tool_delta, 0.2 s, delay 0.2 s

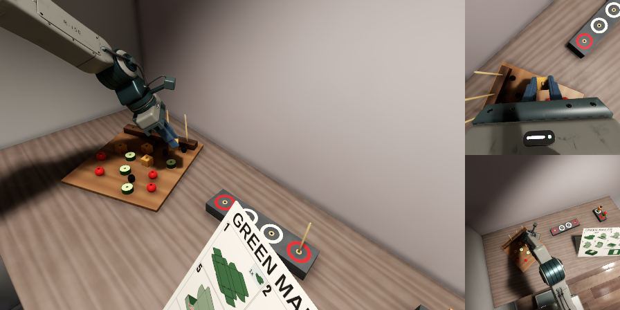R -129 414 589, 49 87 9, 16 1 -99, 22. Base. Camera 547, 5 61 79, 100 -8 0

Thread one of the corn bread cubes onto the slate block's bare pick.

R564571516488500520499 B500500500
